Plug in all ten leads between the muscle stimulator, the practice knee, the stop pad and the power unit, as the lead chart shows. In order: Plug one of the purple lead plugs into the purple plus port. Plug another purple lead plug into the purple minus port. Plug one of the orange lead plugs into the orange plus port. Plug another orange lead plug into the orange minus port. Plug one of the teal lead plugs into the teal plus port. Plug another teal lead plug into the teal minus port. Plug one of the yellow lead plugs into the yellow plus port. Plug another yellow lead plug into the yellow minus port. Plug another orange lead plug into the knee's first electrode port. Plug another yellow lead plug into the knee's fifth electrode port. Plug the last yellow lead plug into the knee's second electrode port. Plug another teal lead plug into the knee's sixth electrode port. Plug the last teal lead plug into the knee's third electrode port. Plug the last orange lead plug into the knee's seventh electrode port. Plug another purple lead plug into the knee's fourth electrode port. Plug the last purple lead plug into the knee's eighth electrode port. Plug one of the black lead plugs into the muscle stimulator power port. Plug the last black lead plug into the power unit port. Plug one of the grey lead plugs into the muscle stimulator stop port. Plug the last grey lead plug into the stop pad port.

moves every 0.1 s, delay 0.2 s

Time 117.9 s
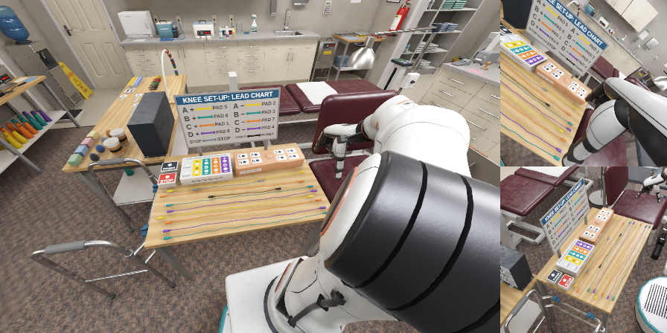C546 R573622376500600499478501598097t521484675i522643678m509562605r486557594l470556585e527533264 E487546

R499485500e501480501
Re501486501
R500499499
hold
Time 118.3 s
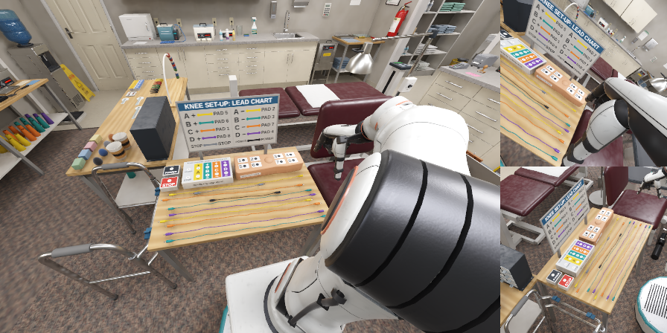C546 R573622376500600499478501598097t521484675i522643678m509562605r486557594l470556585e527532264 E487546

hold
R500499500
R500499500t500502501i499500500
R500495500t500507501i499494500
R500491499t500511501i500490500
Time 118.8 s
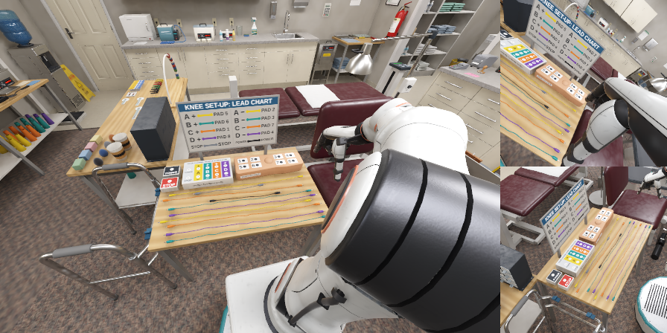C546 R573623376500600499478501597097t521484675i522643678m509562605r486557594l470556585e527532264 E487546

R500492499t500514501i500489500
Ri500490500
Ri500489500
Rt500503498i500490500
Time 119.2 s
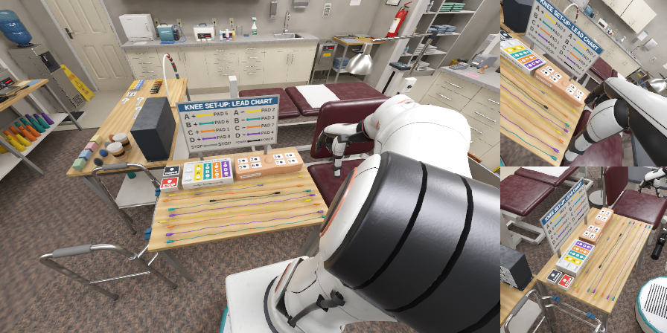C546 R573621376500600499478501598081t521495678i521633678m509562605r486557594l470556585e527532264 E487546

Rt500508500i500490500
Rt500511500i500489498 B502502499
Rt500511500i500489493 B511508493
Rt500510500i501488485 B524515486
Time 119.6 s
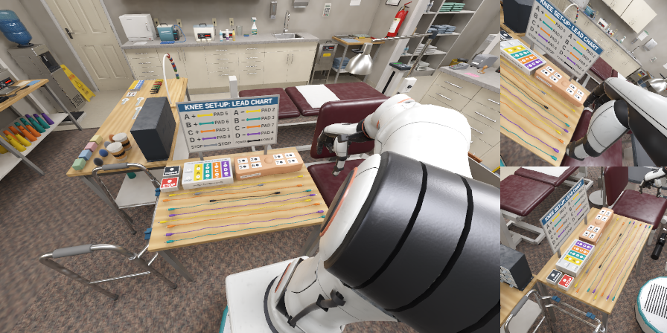C546 R573621376500600499478501598066t522503677i521620678m509562605r486557594l470556585e527532264 E487546

Rt500509499i502489481 B533521482
R497501503t500510494i502490486 B531520483
Rt500510487i502490493 B522515487
Rt500510483i501491499
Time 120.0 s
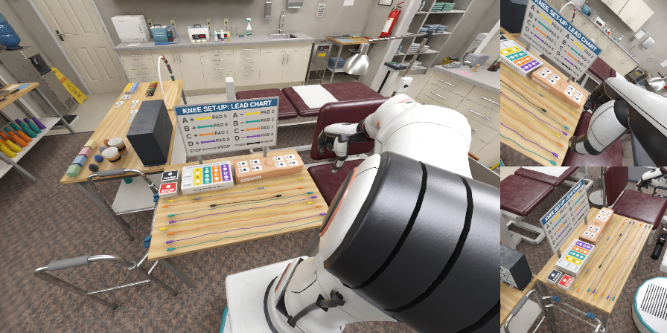C546 R573621376500600500478500598044t522517677i523603663m509562605r486557594l470556585e527532264 E487546

Rt500507486i501489500
Rt502509490i501493500
Rt502510495i501494499
Rt502509497i501496499
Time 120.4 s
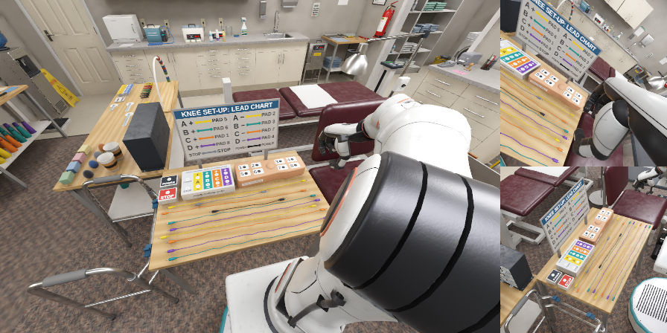C546 R573621376500600499478501597027t522529662i524593657m509562605r486557594l470556585e528532263 E487546

Rt501507499
Rt501507500i500498500
Rt500499500
Rt500504498i500493498m500500498r500501497l500500498
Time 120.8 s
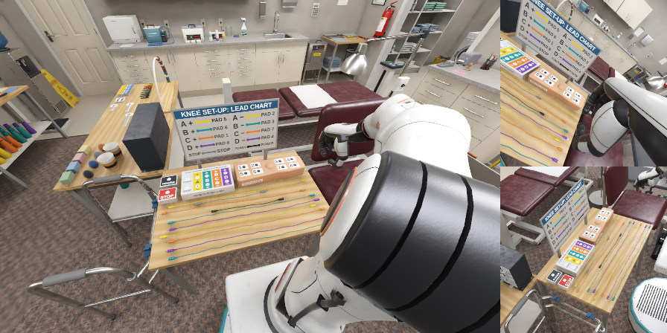C546 R573621376500600499478501598012t524540655i526585656m509562605r486557594l470556585e527532264 E487546

Rt500502500i500499500m500500501r500500499l500500499
Rt500506500m500500501
Rt500505501r500500501l500500501 E508505
Rt500505498i500495498m500500498r500500499l501500499 E527518
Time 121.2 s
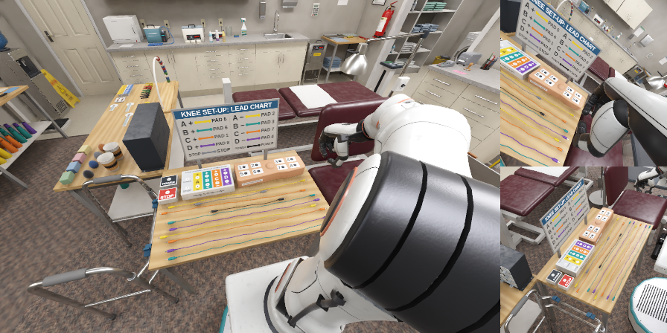C546 R573621376500600499478501598006t524545654i526581656m509561604r486557592l470556584e527532264 E487546

Rt501511495i502488494m500499495r500500496l501501496 E547531
Rt502516492i503483491 E552535
Rt502514494m500500495r500500496l501501496 E539526
Rt501510496i501493496m500500495r500500496l501501497
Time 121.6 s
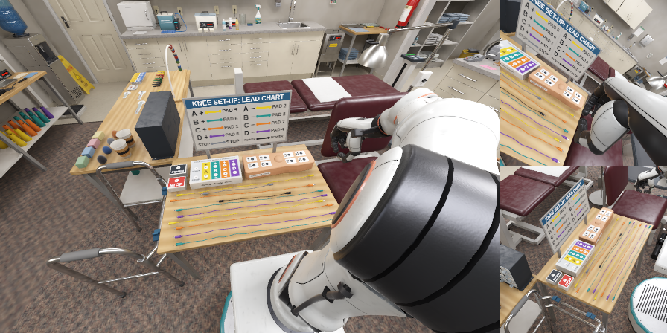C549 R586620370500600499487501599000t525552653i526579654m509561603r486557592l470556583e530531262 E492549

Ri501495497r500501496l501501497
Rm500500496r500501496l500501497
Rm500500496r500501496l500501497
Ri501495497m500500496r500501496l500501497
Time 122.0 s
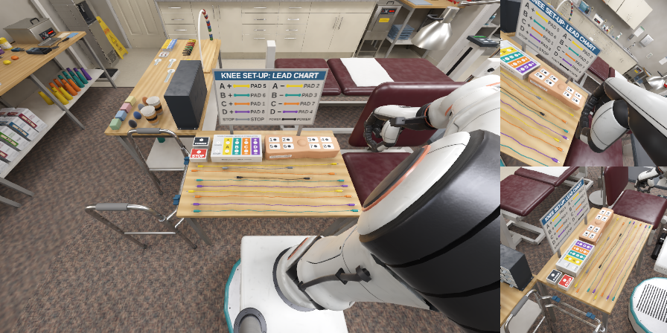C554 R604618358500600499500501600000t525558651i527574652m509561597r486557586l470557578e534529259 E500554

Rt502507496i502495497m500501496r500501496l500501497
Ri502496497r499501497l500501497
Rt499488504i498513505m500501514r500499512l501497511
R498501500t498487504
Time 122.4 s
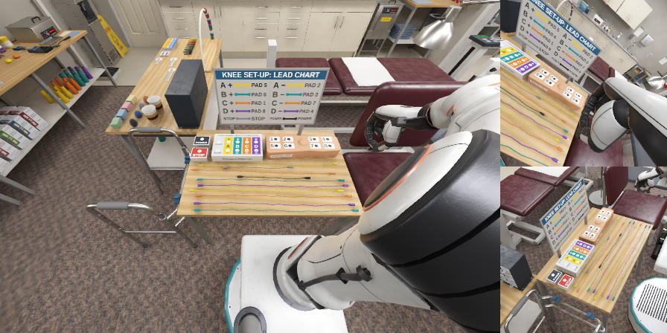C554 R604618358500600499500501600000t525558651i527574652m509561592r486558582l470559575e534529259 E500554

R491507504499498501500
R483514510498497502500t499496501r499500503
R476524517496498503500
R471531522496500503500t500501500
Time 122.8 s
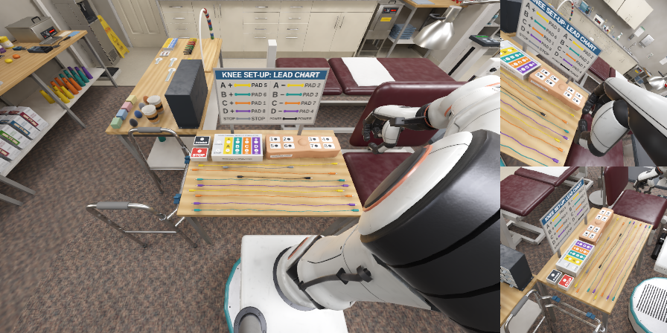C554 R603619359499600499499501600006t524547654i526587656m509562605r486557593l470556585e534529259 E500554

R469535526496503503500t501501500
R470535527497506502500t501502500
R468534526498507501500
R465535526499506501500
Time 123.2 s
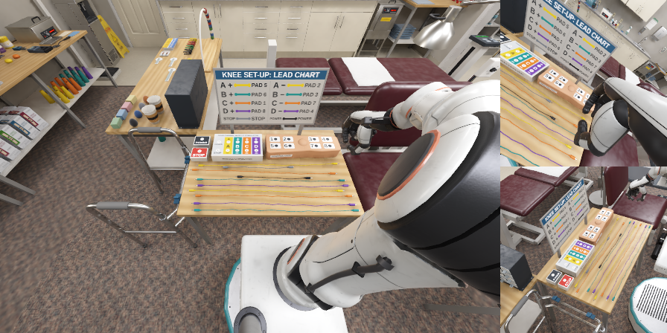C554 R591632367495599491499508600006t524547654i526587657m509562606r485557594l470556585e539529264 E500554

R464533524501506500500
R462532522501506500500
R460530520502505501500
R458530519503505501500
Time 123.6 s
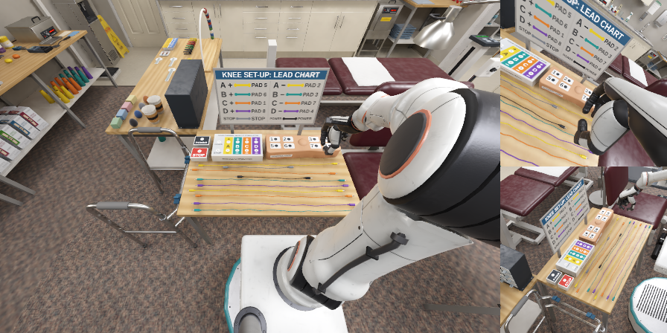C554 R576647378492599488508513599005t525549654i526587657m509562606r485557594l470556585e543529272 E500554

R457528516504504501500
R456526514504503501500
R455525511504503502500
R453523510505503503500
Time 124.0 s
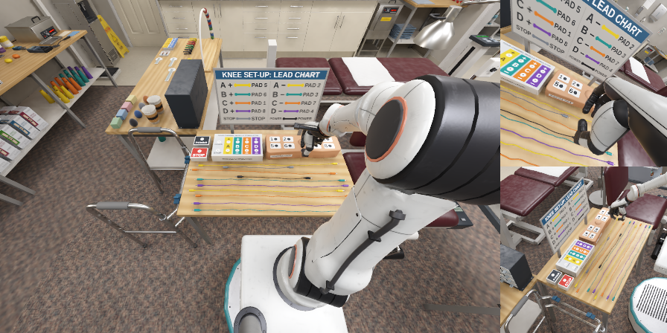C554 R558661387491599490515511598005t525549654i526587657m509562606r485557594l470556585e543531280 E500554

R451522507506503503500
R451520505505502503500
R452518502505501504500
R450516500505501505500
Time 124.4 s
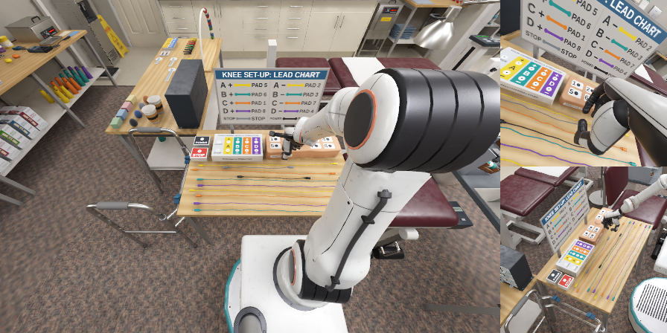C554 R538672392488599496518506598005t525549654i526587657m509562606r485557594l470556585e540533289 E500554

R449514497505501506500
R448513495505500507500
R447514492505499507500
R448513489505499508500
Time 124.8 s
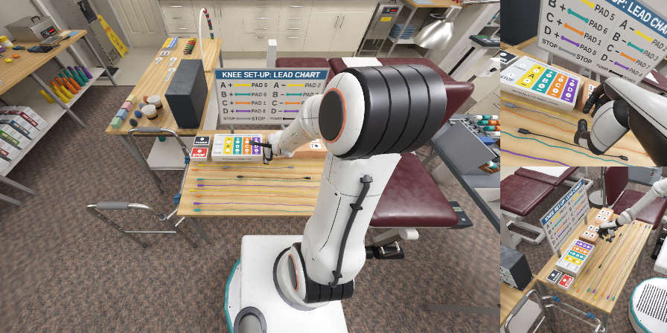C554 R517681392482598502519501598005t525549654i526587657m509562606r485557594l470556585e534535295 E500554

R450512485505498509500
R450512482504497509500
R451511479503497510500
R453509477503497510500
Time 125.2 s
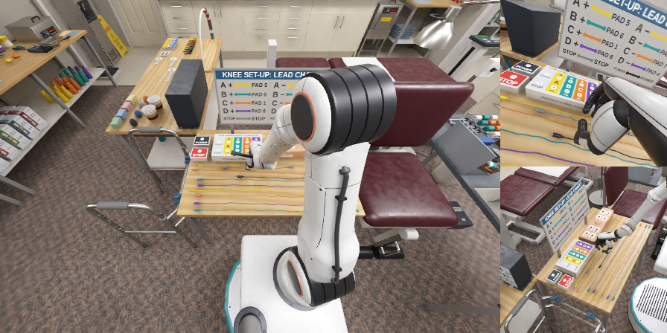C554 R494687388472596508517497598005t525549654i526587657m509562606r485557594l470556585e526538300 E500554

R455508474502496510500
R456508472501496511500
R458507469500495511500
R461506467500494511500
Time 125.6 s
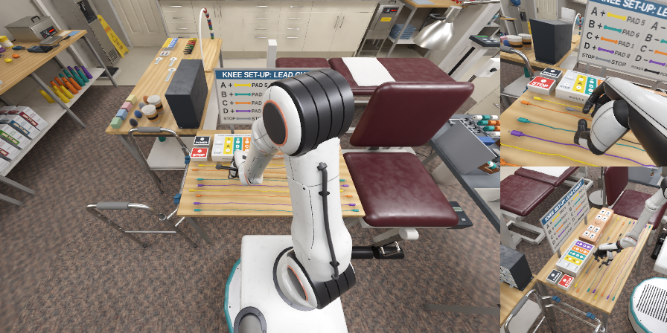C554 R473691378460591510513494599005t525549654i526587657m509562606r485557594l470556585e517541303 E500554

R466509464498494509500
R471512463497494506500
R481511469497494503500
R490509477497495501500
